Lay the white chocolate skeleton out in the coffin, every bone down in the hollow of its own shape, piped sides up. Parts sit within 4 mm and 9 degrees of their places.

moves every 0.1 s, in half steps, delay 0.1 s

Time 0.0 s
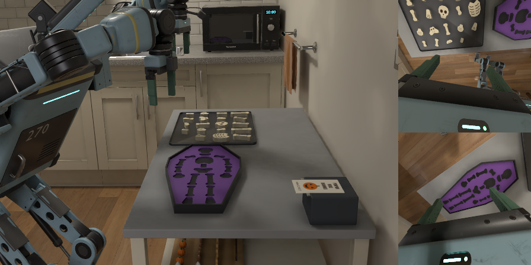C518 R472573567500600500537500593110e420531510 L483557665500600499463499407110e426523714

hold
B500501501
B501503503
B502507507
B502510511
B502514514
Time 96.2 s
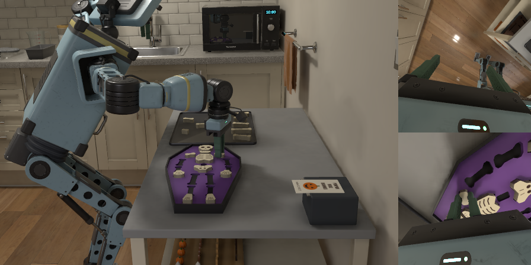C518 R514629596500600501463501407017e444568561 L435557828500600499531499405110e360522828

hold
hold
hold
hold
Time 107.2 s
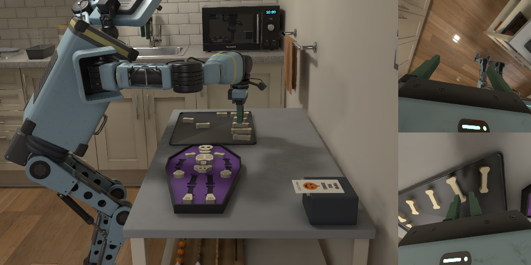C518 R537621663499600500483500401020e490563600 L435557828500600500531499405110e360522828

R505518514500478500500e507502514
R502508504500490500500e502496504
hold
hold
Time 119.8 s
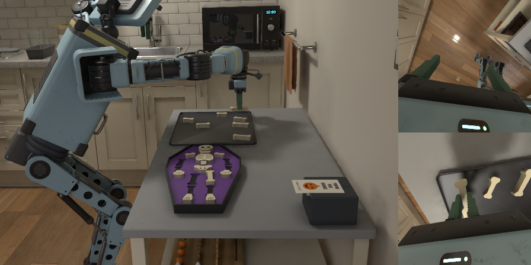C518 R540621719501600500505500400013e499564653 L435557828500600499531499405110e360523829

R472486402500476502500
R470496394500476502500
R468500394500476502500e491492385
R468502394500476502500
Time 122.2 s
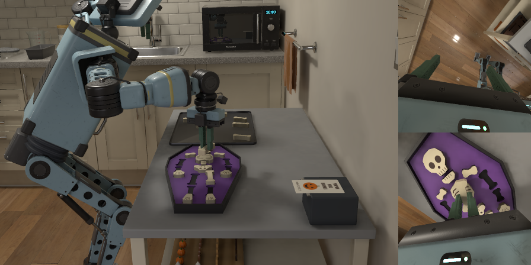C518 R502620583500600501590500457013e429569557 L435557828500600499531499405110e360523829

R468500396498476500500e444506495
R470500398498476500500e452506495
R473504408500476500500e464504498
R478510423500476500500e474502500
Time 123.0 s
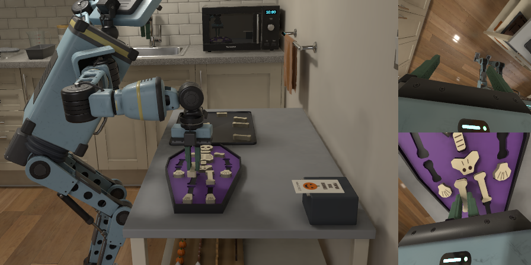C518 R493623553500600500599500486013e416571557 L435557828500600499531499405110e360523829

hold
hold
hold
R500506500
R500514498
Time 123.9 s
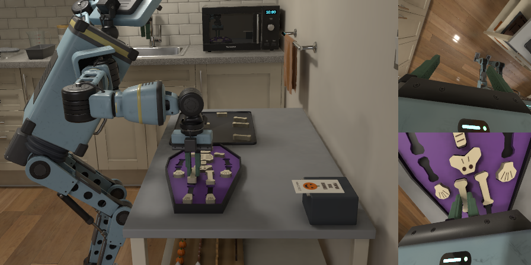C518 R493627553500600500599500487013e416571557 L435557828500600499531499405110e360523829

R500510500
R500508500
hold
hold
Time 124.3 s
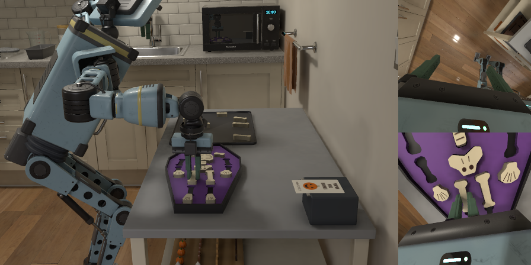C518 R493629552500600500599500487013e416571557 L435557828500600499531499405110e360523829

R500502500500500500510
R500502500500500500505
hold
hold
R500496500
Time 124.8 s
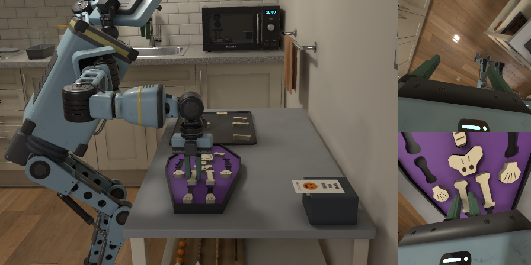C518 R493629552500600500599500487018e416571557 L435557828500600499531499405110e360523829

R500484500
R500472504
R499460520500510502500e500504498
R498454542500520502500
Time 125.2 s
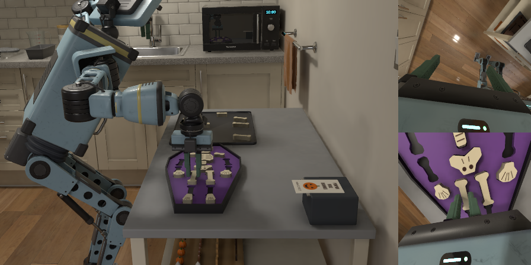C518 R493626553500600500599500487018e415570557 L435557827500600499531499405110e360523829

R498466572500526500500
R496482596500530500500
R496492610500532500500e512500499
R496498612500532500500e522504499
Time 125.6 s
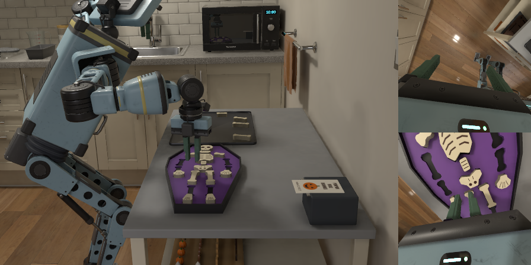C518 R492618570500600500594500466018e417570557 L435557828500600499531499405110e360523829

R498500610500534500500e530502502
R498500610502534500500e540496502
R497500612502532500500e550494503
R496500612502532500500e558492507
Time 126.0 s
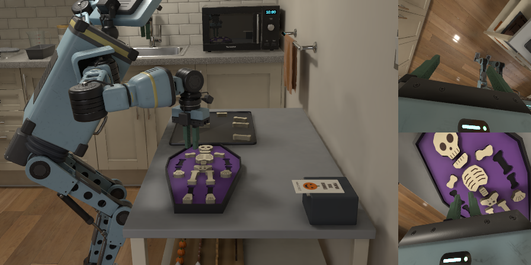C518 R492618594500600500583500444018e425570557 L435557828500600500531499405110e360523829

R496502612502534500500e568492510
R496500610500534500500
R496500610500534500500
R496500610502534500500
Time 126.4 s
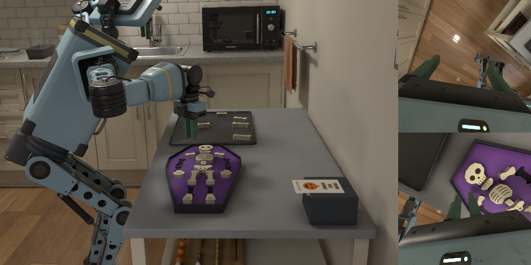C518 R490618618500600499567500426018e442567560 L435557827500600500531499405110e360523829

R496500612502532500500
R497500612502532500500
R498500610502534500500e605482562
R496500610500534500500
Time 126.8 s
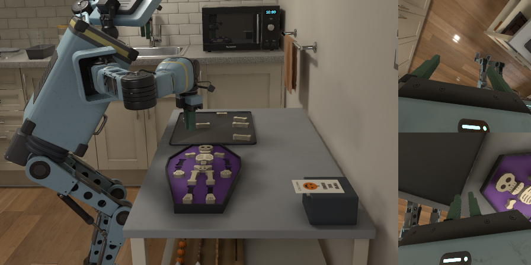C518 R489619642500600500547500412018e464565571 L435557828500600500531500405110e360523829

R496498610500534500500
R496500610502534500500
R498500610502532500500
R496500612502532500500e572486604
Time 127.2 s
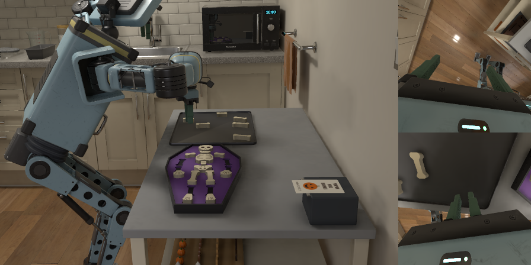C518 R488618666500600500524500403018e484562591 L435557828500600500531500405110e360523829

R496500612500534500500e564484608
R496500610500534500500e554492613
R496502608500532500500e542494609
R496500604502532498500
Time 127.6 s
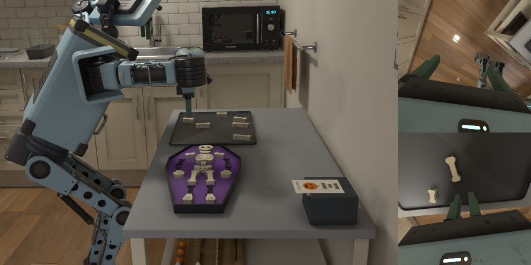C518 R487619690499600499499499400018e496560616 L435557828500600499531499405110e360522829

R497510590502532498500
R496522570502532500500
R499522544502528500500
R501522522500522500500
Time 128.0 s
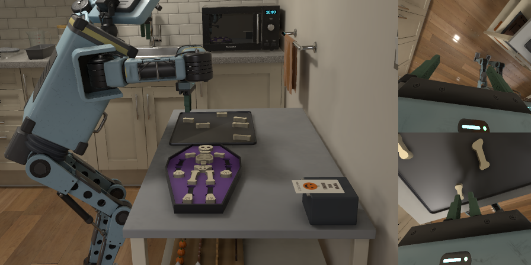C518 R486621706500600500479500402018e499561629 L435557828500600499531499405110e360522829

R502514508
R500506502
hold
hold
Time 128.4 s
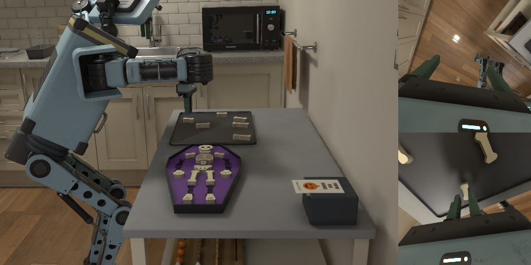C518 R486624709500600500469500405018e499563633 L435557828500600499531499405110e360522829

R500510498500502500505
R498522496
R498528496
R500526496
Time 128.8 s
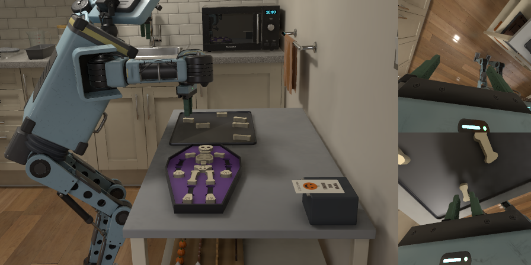C518 R486627709500600500468500405023e499565632 L435557828500600499531499405110e360522829

R500520498
R500514500
hold
R500502500
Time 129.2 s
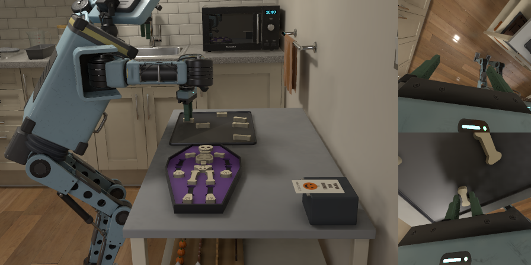C518 R486631708500600500468500405023e499567632 L435557828500600499531499405110e360522829

hold
hold
R500500500500500500486
hold
hold
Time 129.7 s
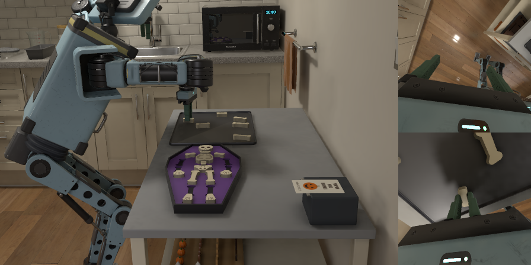C518 R486631708500600500468500405013e499567632 L435557828500600499531499405110e360522829

hold
R500492500
R500478500
R501462490500504500500
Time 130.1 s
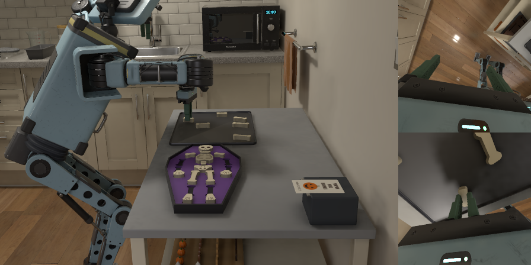C518 R486630708500600500468500405013e499566632 L435557828500600499531499405110e360522829

R502452470500512500500
R503456442500520500500
R505470412500524500500e481482411
R506486394500526500500e470490392
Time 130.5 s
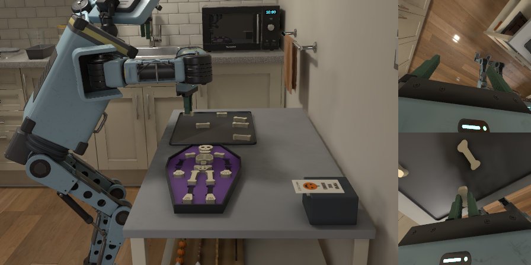C518 R487621700500600500458500409013e498562625 L435557828500600499531499405110e360522829

R504496388500528500500e459496381
R503498386500528500500
R503500386498528500500
R501500388498528502500
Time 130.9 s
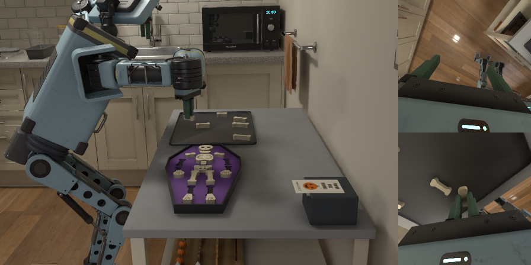C518 R488619675501600501441501419013e490561600 L435557827500600499531499405110e360522829

R501500388500526502500
R499500388500526500500
R497500386498528500500
R497500388498528500500
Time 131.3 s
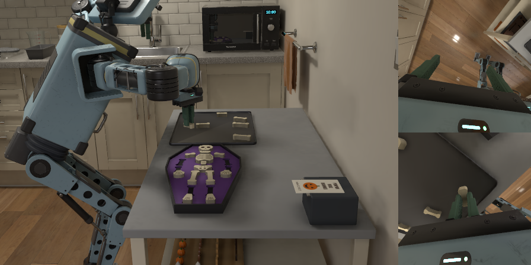C518 R488619648500600501424501435013e466564573 L435557827500600499531499405110e360522829

R495500387498526500500
R495500387498526500500
R493500387498528500500
R493500387500528500500e388514465 Le502500500
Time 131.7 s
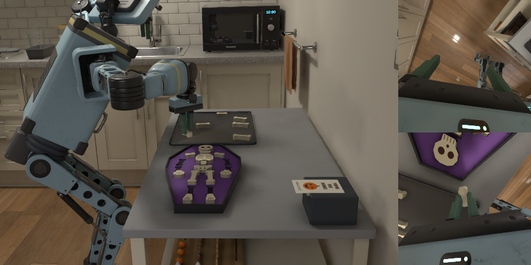C518 R487619624501600500412501452013e441565560 L435557828500600499531499405110e360522829

R491500387500528500500e393518476
R490502389500526500500e403516484
R489500387498526500500e412510493
R486500389498528500500e422508497
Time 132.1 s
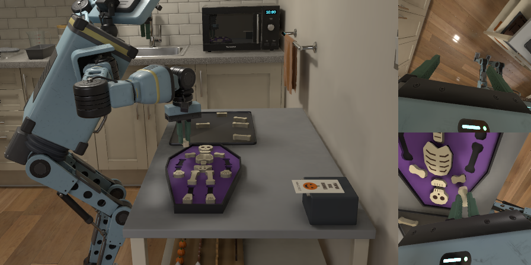C518 R485619599501600501404501471013e419569557 L435557828500600499531499405110e360522829

R486500389498528500500e432506502
R488504399498528500500e446504503
R489508415500526500500e460504504
R490514439500524500500e472504502
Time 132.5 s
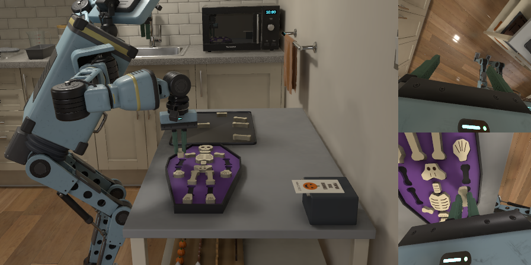C518 R482620578501600500400501491013e407570557 L435557827500600499531499405110e360522829

R492518461498520500500
R497514480498514500500
hold
hold
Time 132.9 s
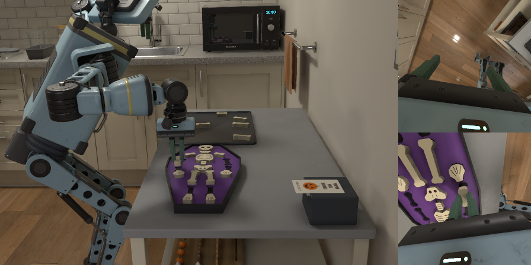C518 R481623572501600500400501502013e405570557 L435557828500600499531499405110e360521829

R500500500
hold
R500504500
R500510500
R500514498500500502500
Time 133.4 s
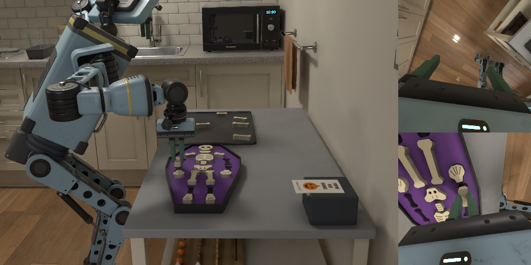C518 R481624572500600500400500501013e405570557 L435557828500600499531499405110e360521829

R500516498
R500516500
R500514500
R500512500
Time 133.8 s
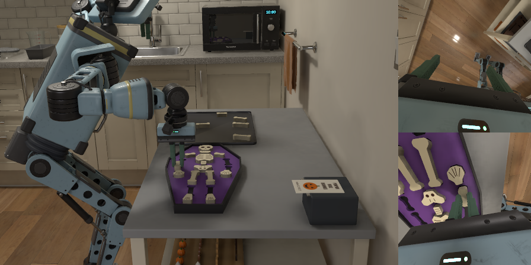C518 R481627572500600500400500502013e405569557 L435557828500600499531499405110e360521829

R500510500
R500506500
hold
hold
R500500500500500500510
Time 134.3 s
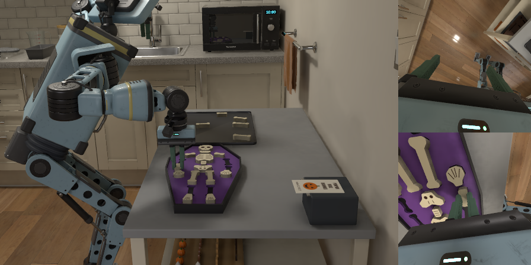C518 R481629572500600500400500501013e405569557 L435557828500600499531499405110e360521829

R500500500500500500505
hold
hold
R500492500
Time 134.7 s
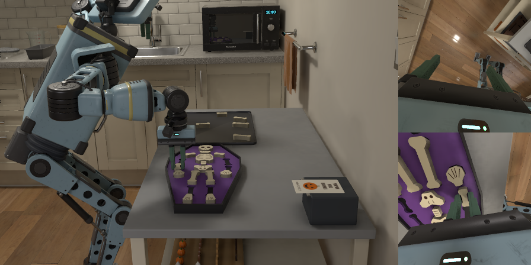C518 R481629572500600500400500501018e405569557 L435557828500600499531499405110e360521829

R500478500
R501466512500494500500e502504500
R508456531500486500500e516506501
R517460557500480500500
